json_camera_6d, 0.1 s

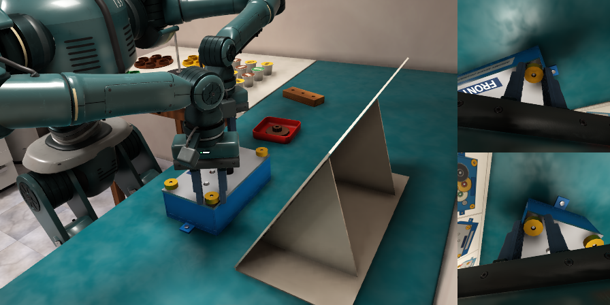R -32 80 701, 6 87 49, -100 5 4, 31. L -10 -26 887, 7 87 48, 91 -25 32, 25. Base. Camera 487, -7 -87 -49
{"right": {"position": [-0.032, 0.080, 0.701], "rotation": [-0.013, 0.495, -0.869, -0.998, 0.049, 0.042], "gripper": 0.031}, "left": {"position": [-0.010, -0.026, 0.887], "rotation": [-0.398, -0.422, 0.815, 0.915, -0.247, 0.320], "gripper": 0.025}, "base": [0.000, 0.000, 0.000]}

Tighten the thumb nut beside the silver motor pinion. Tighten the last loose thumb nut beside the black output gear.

{"right": {"position": [-0.031, 0.080, 0.700], "rotation": [-0.020, 0.495, -0.869, -0.998, 0.045, 0.048], "gripper": 0.040}, "left": {"position": [-0.010, -0.025, 0.888], "rotation": [-0.392, -0.424, 0.816, 0.917, -0.244, 0.314], "gripper": 0.040}, "base": [0.000, 0.000, 0.000]}
